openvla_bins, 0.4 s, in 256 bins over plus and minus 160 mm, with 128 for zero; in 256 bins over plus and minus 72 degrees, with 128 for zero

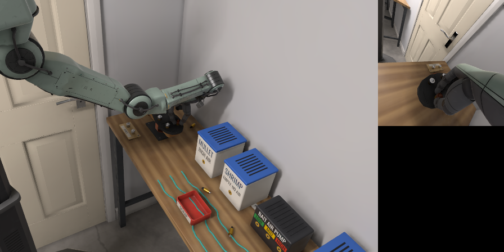R -46 -24 1472, -10 78 62, -92 -31 25, 9, tips 21 41 148, 31 69 150, 8 70 150, -14 52 67. Base. Camera 1014, 9 -78 -62

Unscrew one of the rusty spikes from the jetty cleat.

128 129 128 127 138 136 26 130 118 130 129 134 130 128 132 130 128 128 128 128 128 128
